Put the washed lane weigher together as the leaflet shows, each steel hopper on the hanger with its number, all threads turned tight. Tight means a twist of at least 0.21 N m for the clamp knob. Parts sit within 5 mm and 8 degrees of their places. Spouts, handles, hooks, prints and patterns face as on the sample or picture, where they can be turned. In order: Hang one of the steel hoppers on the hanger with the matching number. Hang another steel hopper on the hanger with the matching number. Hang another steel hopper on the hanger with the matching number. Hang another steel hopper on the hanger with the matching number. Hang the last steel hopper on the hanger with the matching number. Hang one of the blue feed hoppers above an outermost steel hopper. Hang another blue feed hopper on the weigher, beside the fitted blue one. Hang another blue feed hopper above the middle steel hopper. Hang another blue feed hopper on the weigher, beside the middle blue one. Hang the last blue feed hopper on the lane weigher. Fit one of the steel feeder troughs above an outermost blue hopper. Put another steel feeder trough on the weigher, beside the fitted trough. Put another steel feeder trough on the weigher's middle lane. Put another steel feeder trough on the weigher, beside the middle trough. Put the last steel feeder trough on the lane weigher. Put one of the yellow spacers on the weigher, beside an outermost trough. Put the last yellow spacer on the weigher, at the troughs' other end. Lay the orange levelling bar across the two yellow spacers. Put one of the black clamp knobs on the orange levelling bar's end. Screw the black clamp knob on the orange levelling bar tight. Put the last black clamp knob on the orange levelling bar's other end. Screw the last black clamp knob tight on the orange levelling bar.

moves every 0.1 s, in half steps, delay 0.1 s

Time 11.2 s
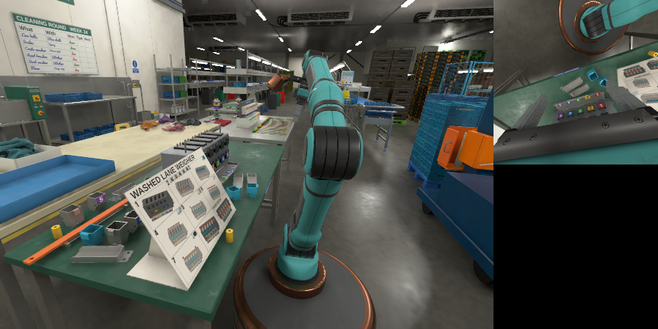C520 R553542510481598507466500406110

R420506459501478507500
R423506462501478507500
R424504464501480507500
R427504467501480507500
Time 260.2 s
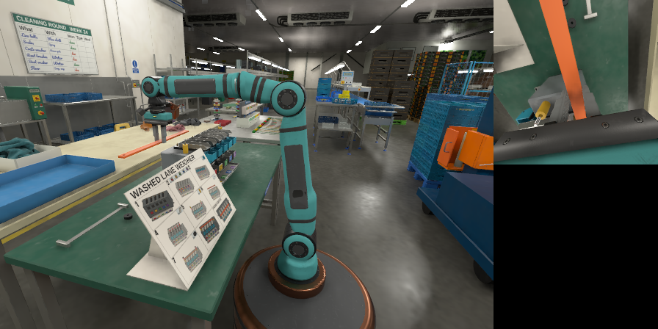C520 R409568513499600500404499527025

R593476629
R593474629
R593474629
R594474631
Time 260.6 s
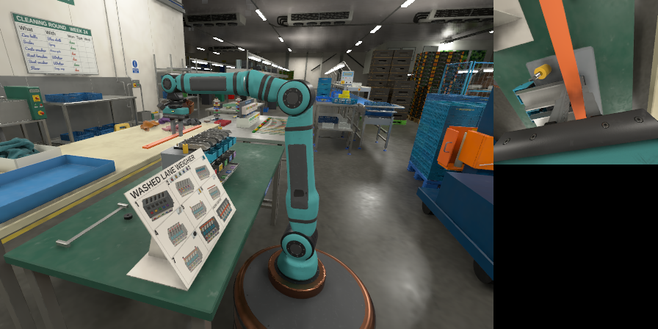C520 R422565533499600500404499527025

R594474631
R594476631503498500500
R592476628
R582480614
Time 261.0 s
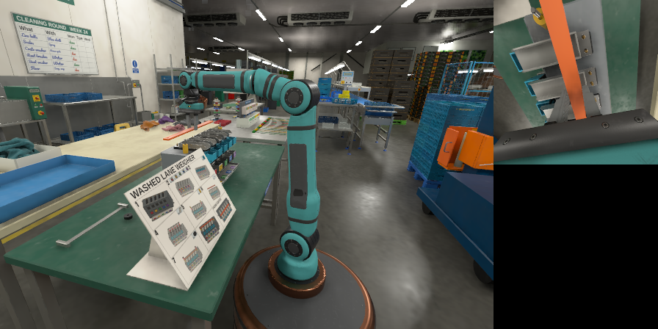C520 R436561553499600501404499526025

R569486597
R549502566
R531514540
R516516518
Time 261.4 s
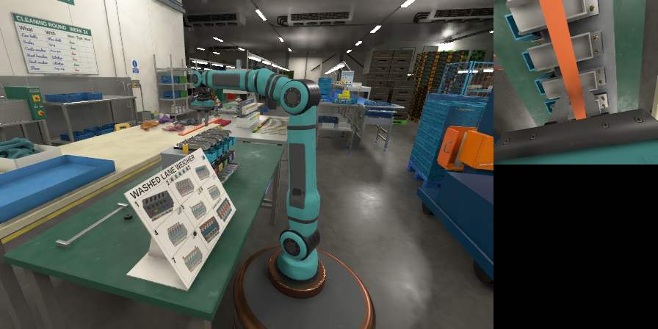C520 R445561565499600501403499526025

hold
hold
hold
hold
hold
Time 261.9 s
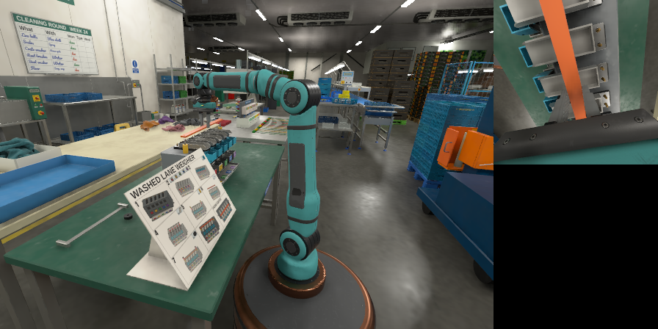C520 R446563566499600501403499526025

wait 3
R501502499
R501508499
R501512499
R501510499
R503506497
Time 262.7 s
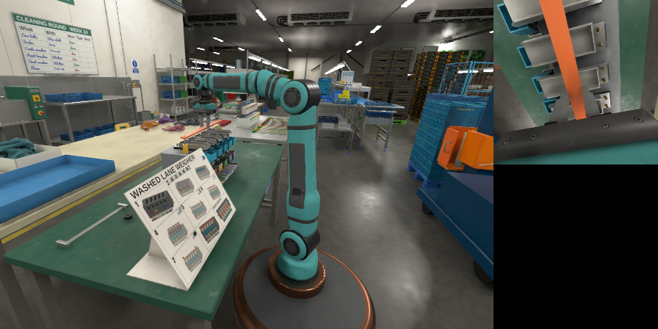C520 R446565566499600501403499526025

R503506497
R503506497
R501506499
R501506499
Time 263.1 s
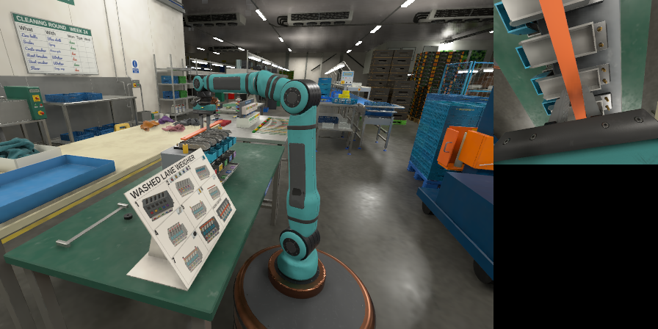C520 R446566566499600501403499526025

R501506499
R501508499
R501508499
R503512500
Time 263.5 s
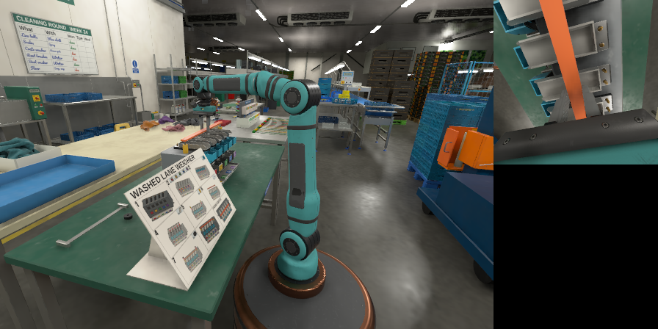C520 R445568566499600501403499526025

R501516501497500500500
R500516503
R501512501
R503506494
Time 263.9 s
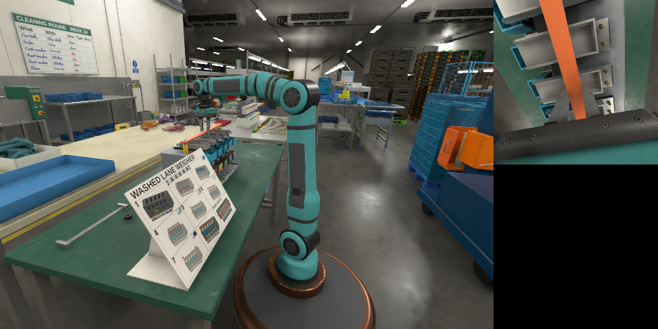C520 R445570567500600500403500526025

R505504490
R505504493
R503506497
R501506501
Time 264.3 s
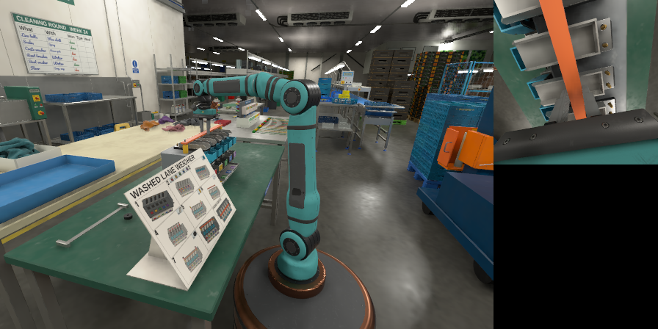C520 R446571566499600500403499526025

R501506501
hold
hold
hold
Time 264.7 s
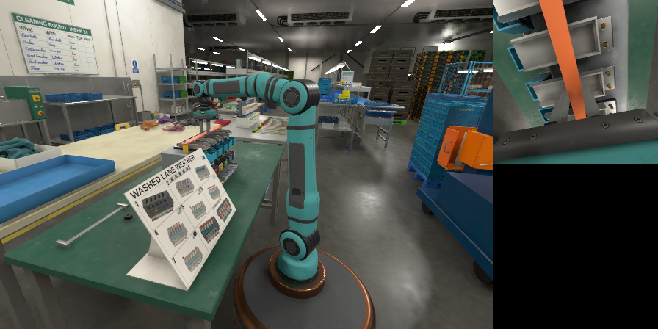C520 R446572566499600500403499526025

R501498499501500501523
hold
hold
hold
hold
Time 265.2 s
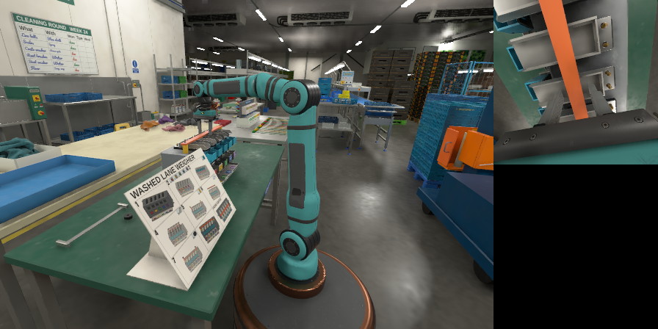C520 R445573566499600500403499526048

hold
R503482497
R502468496
R495454483500492500500
R485452462500480500500
R467460430500460500500
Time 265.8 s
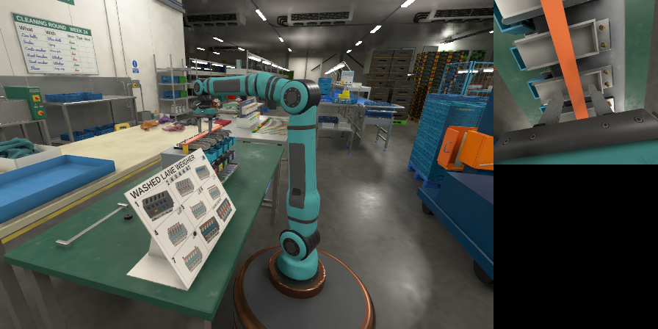C520 R445568565499600500403499525048

R451472401500444500500
R439484380500430500500
R433492369499424499500
R430494364497422500500
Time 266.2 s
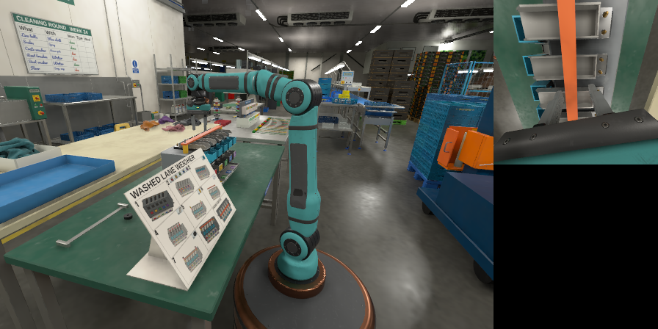C520 R438564551499600500400499496048

R429494362499420501500
R430496361499420501500
R430500361499420501500
R432510362499418501500
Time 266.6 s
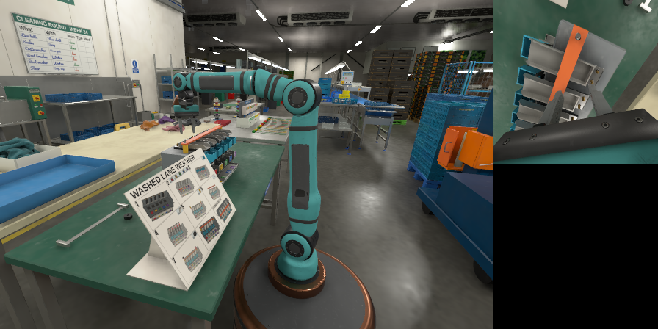C520 R427564531500600500410500456048

R431520365499418501504
R433536369499416501500
R435550372499418501500
R438566378500418500500
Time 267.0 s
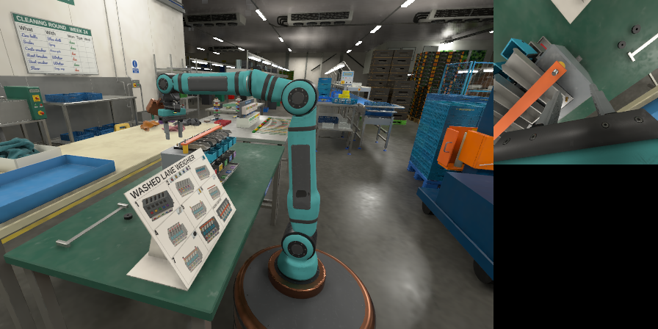C520 R416567511500600500437500422052

R440578384499418501500
R443588387499418501500
R444594391499418501500
R446600393499420501500
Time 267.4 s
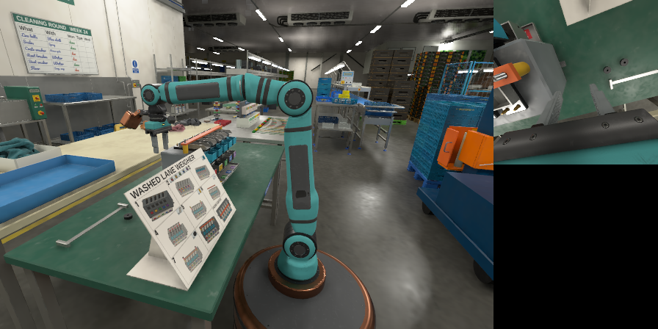C520 R407579493500600500476500403052

R447602394500420500500
R447600394499420501500
R446602395500420500500
R446600395499420501500
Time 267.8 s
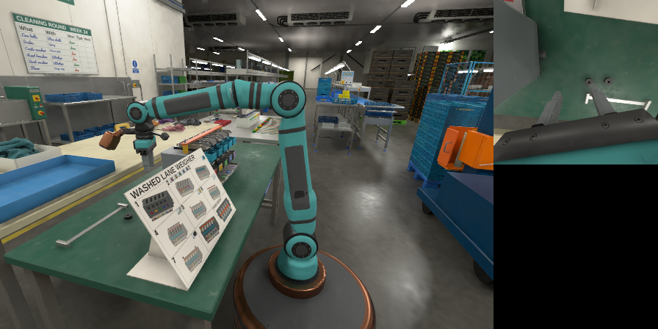C520 R399595477500600500518500402052

R447600397499422501500
R450598400499424501500
R452592406499428501500
R461574422500442500500
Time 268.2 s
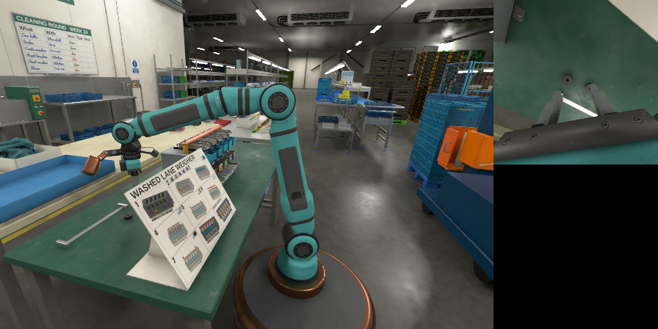C520 R390610462500600500556500417052

R472554442500456500500
R485530465
hold
R499502493499496501500
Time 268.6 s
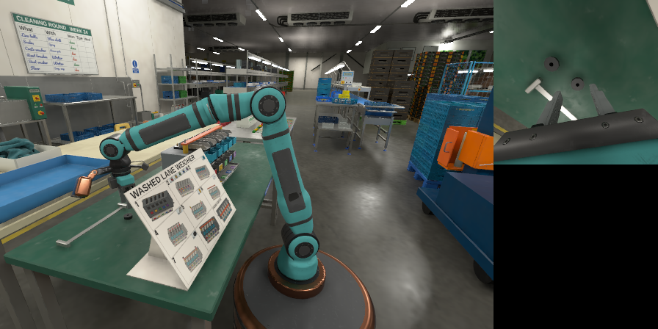C520 R386619453500600500574500433052

hold
hold
hold
R503508500
R504522499
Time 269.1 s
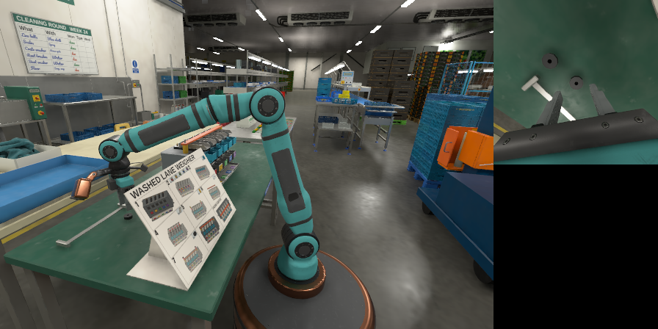C520 R386619453500600500575500433052

R504546499
R504562496
R503562497
R503552497
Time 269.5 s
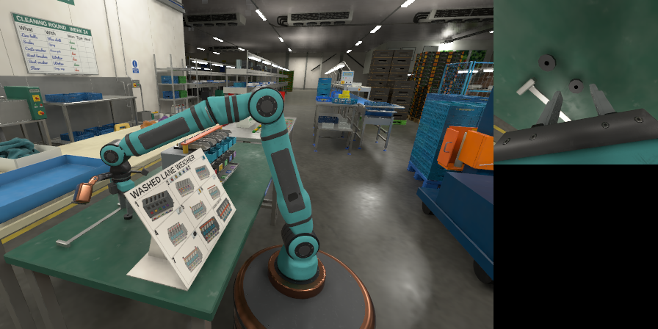C520 R386626453500600500575500433052

R504532499
hold
R501504499
R501498499500500500467
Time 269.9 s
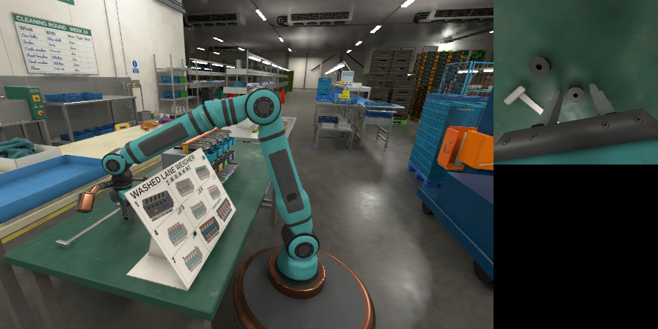C520 R386631453500600500575500433052

R501498499
hold
hold
hold
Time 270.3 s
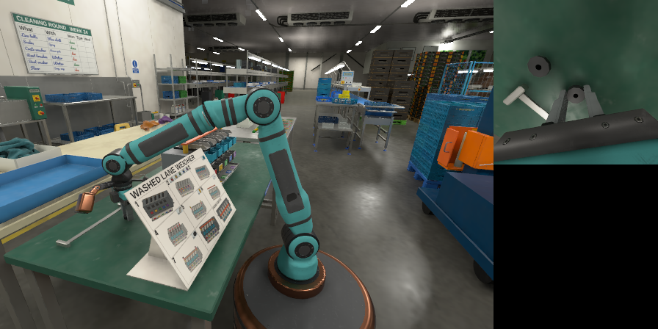C520 R386631453500600500575500433031

hold
R501482499
R504466502500498500500
R513436515500490500500
R525410531500478500500
R540392550500464500500
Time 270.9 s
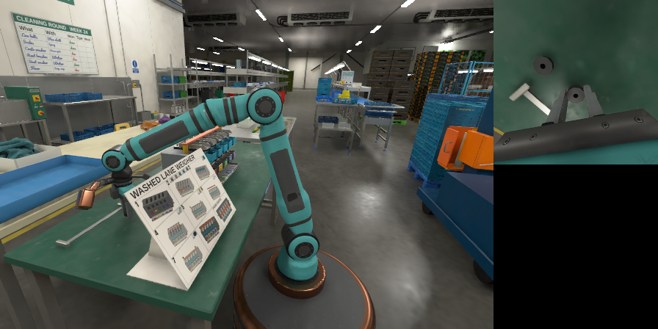C520 R387625454500600500577500436031

R552384566500454500500
R560382575500446500500
R561382579501444499500
R563382581501444499500
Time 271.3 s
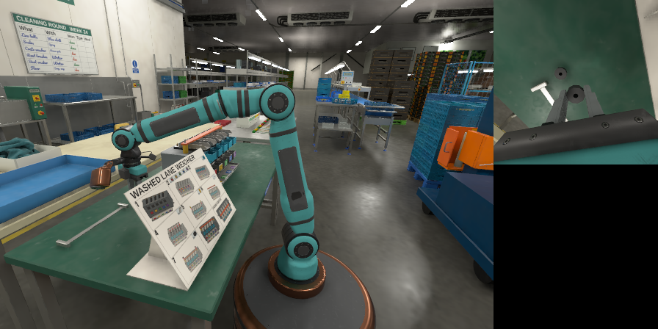C520 R395607465500600499591500459031

R563382581501444499500
R564382580501444499500
R565382581501442499500
R563382581503442500500
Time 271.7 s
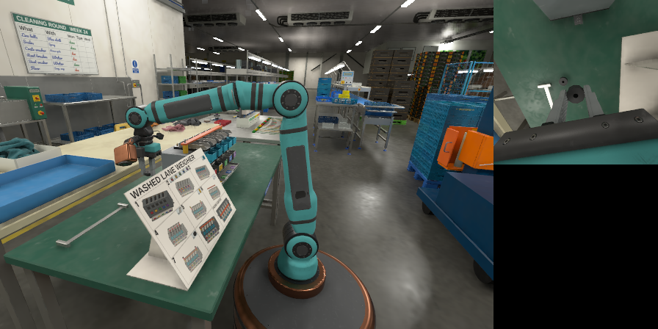C520 R404590477500600500599500487031

R564382582503442500500
R564384582501444499500
R564382582501444499500
R564384582501444499500
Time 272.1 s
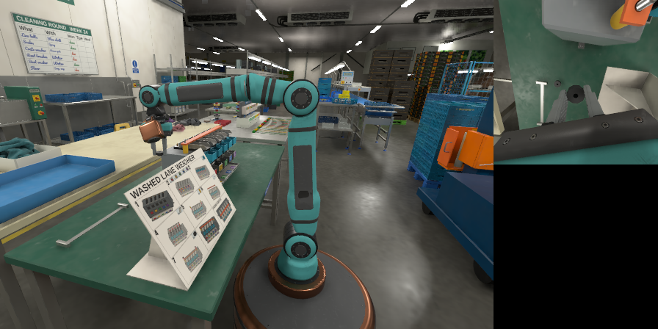C520 R414572490500600500598500518031

R565386584503442500500
R568396587503444500500
R568410587501446499500
R564436582501452499500
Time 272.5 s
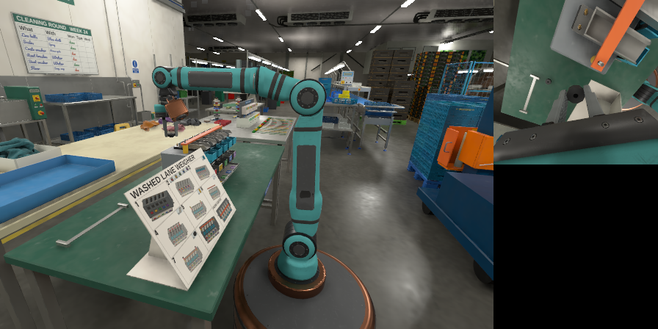C520 R423556503500600500589500546031

R557466572501460499500
R541496552501474499500
R525514531501484499500
R512518513
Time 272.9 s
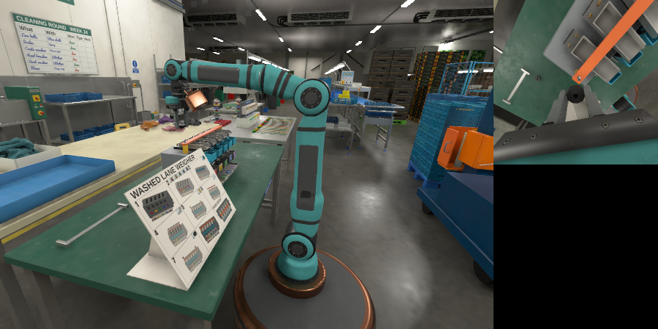C520 R430554513500600500579500562031

R507512505
hold
hold
hold
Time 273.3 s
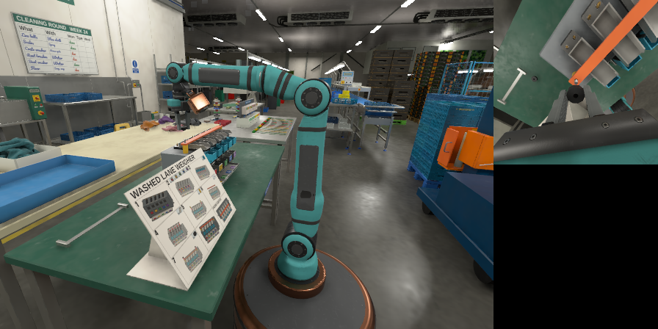C520 R431555513500600501578499562031

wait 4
R503506497
R503516497
R503528497
R504538499
R504540499
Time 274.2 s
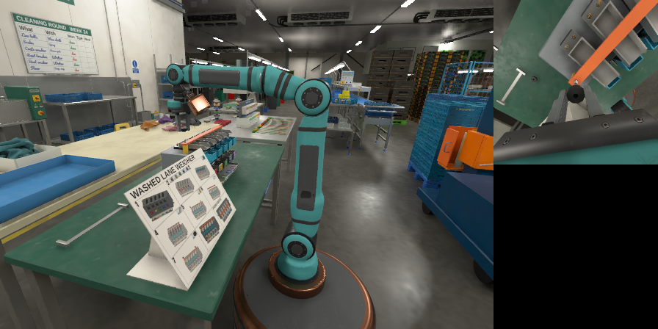C520 R431558513500600501578499562031

R504536499
R503526497
R503520497
R501514499
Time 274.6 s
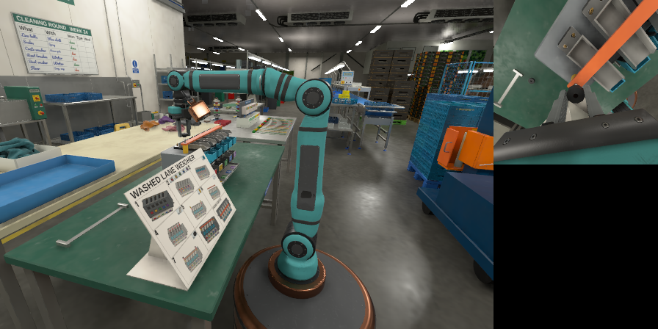C520 R431563513500600501578499562031

R501510499
R501512499
R503514497
R501516499
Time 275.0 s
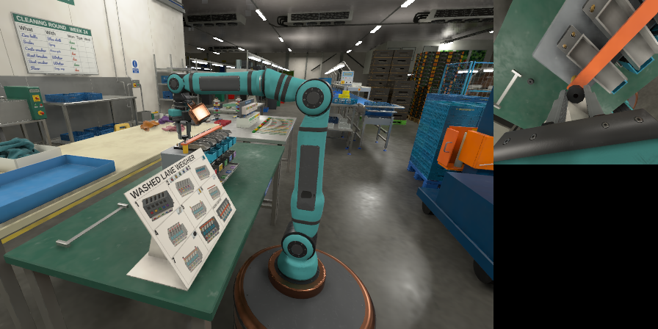C520 R431566513500600501578499562031

R501514499
R501508499
hold
R501502499
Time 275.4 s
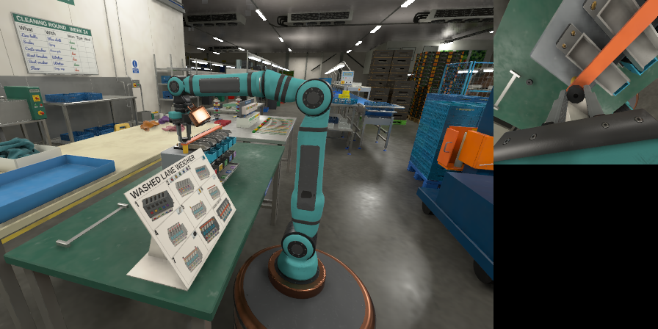C520 R431568513501600501578499562031

hold
hold
R501498499500526503500
R503498500500556503500
R503498500501596501500
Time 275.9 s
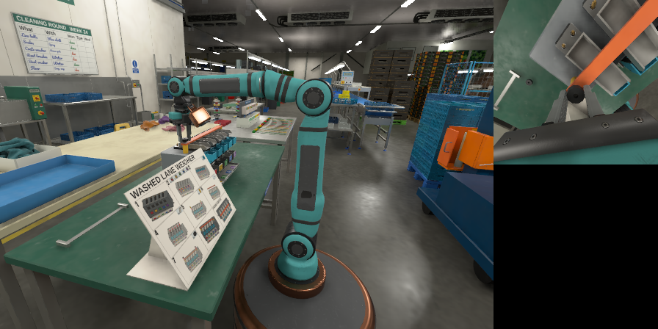C520 R431568513500600501581499558031

R504498499501624501500
R504498499501644501500
R504498499501654501500
R506498500501656501500
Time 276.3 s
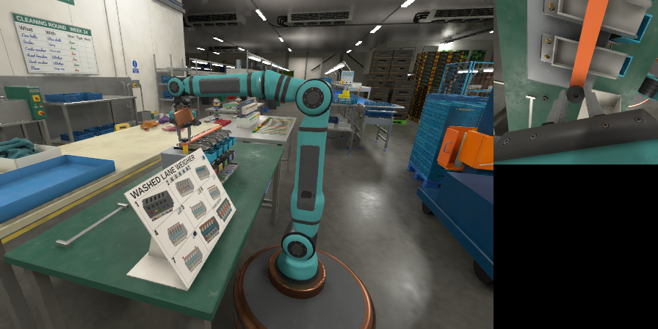C520 R431568513501600500600499499031

R507498499501658501500
R507498499501658501500
R506498497501658501500
R507498496500658500500
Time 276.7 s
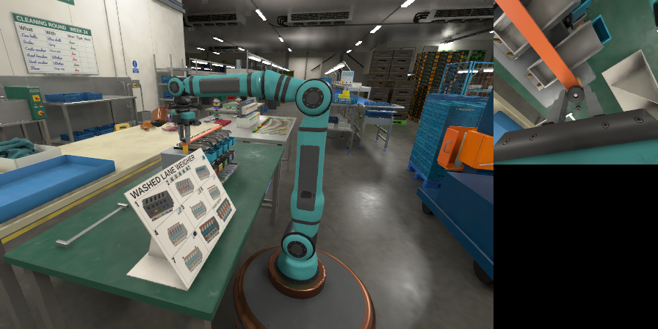C520 R431568513501600500567499425031

R507498496501658499500
R507498496501658499500
R507498496501658499500
R506498495501658499500
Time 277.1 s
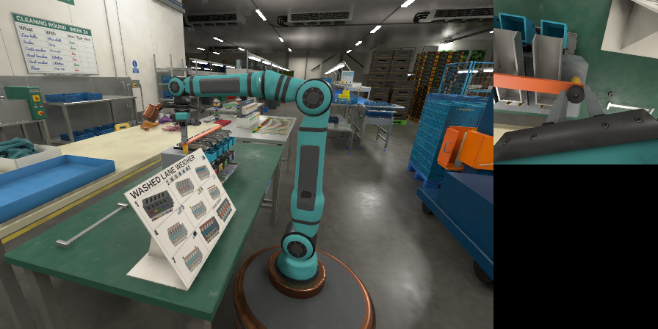C520 R431568513500600499490499401031

R506498495501658499500
R506498495501658499500
R505498493499658499500
R505498493499658499500
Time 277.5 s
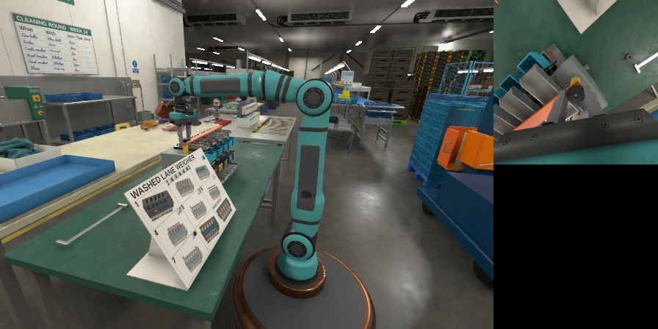C520 R431568513500600499419499441031

R505498493499658499500
R503498494499658499500
R503496494499658499500
R503496494499658499500
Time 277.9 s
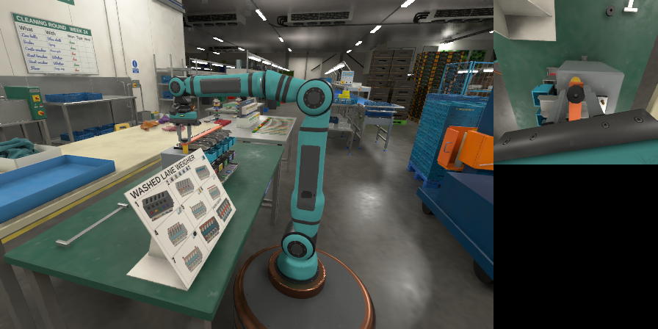C520 R431568513499600500402499520031

R502496496499658499500
R502496496497658500500
R502496496499656501500
R502496496499638501500
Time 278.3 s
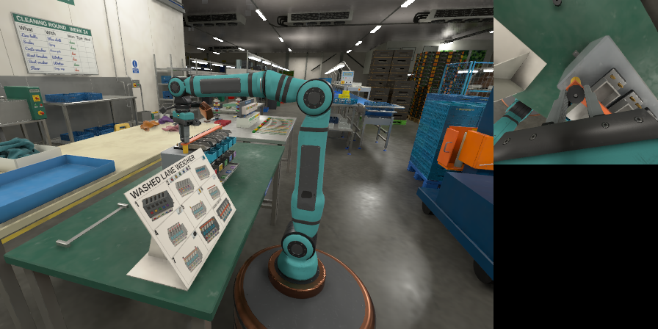C520 R431568513499600501449499586031

R502496496499614501500
R502496496499574501500
hold
R502496496499516501500
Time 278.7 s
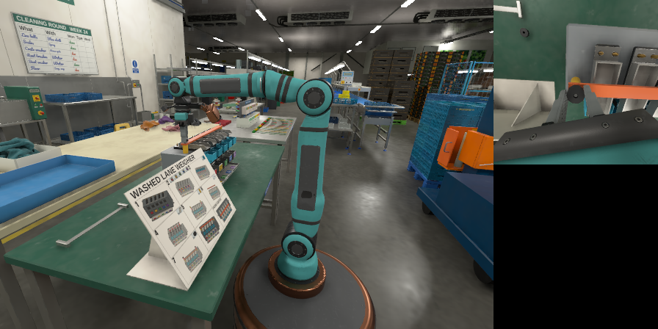C520 R431568513500600501505499600031

hold
hold
hold
R502496496499500501510
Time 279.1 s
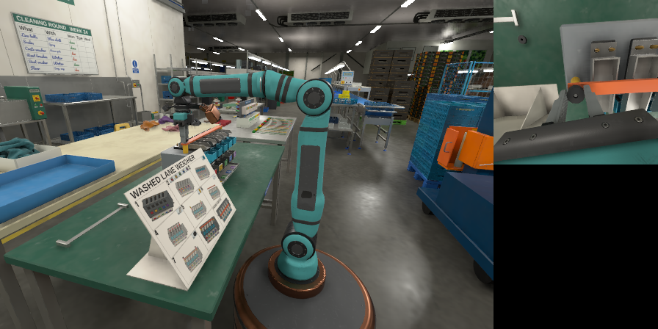C520 R431568513500600501510499600031

R502496496499500501508
hold
hold
R501498499500496500500
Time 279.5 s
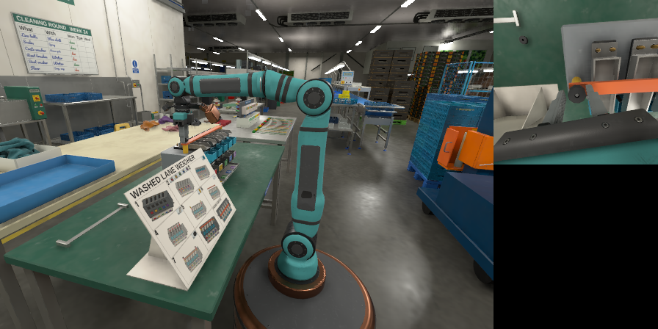C520 R431568513499600500510500600039

R501498499500486500500
R501498499500470500500
R501498499500448500500
R503498497500426500500
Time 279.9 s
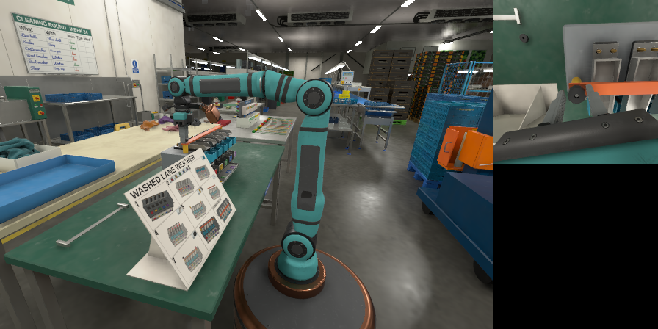C520 R431568513499600500501500600039

R503498497500400500500
R503496497500380500500
R503496497501364501500
R501496499501354501500
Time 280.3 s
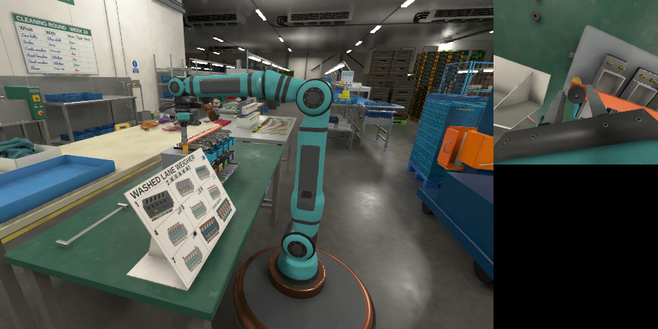C520 R431568513500600499452501588039

R501498499501348501500
R503498500501344501500
R504498499501344501500
R504496499501342501500
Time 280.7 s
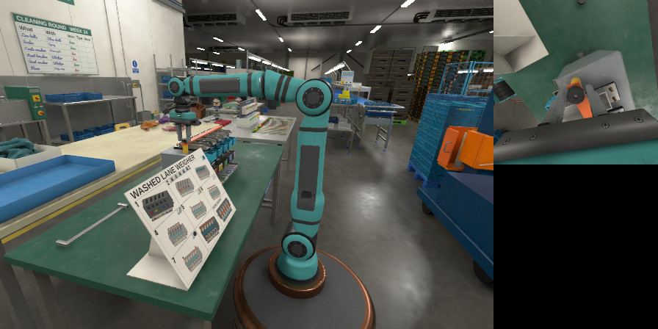C520 R431568513500600499404500527039

R503496497500344500500
R503498497500342500500
R501498499500344500500
R503498500499344501500
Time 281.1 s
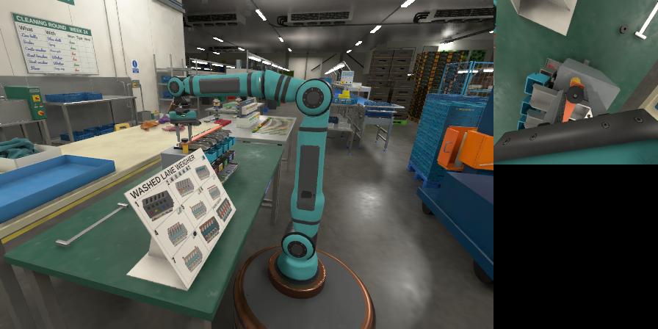C520 R431568513501600499415500447039

R503496500499344501500
R503496500499344501500
R503496497500342500500
R503498497500342500500
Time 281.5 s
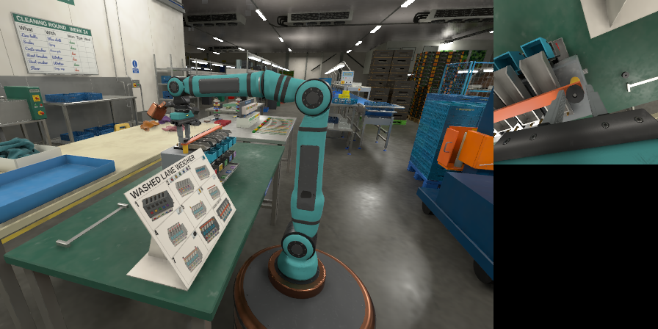C520 R431568513501600500492500400039

R503498497500342500500
R503498500499344501500
R503498500499344501500
R503498500500344500500
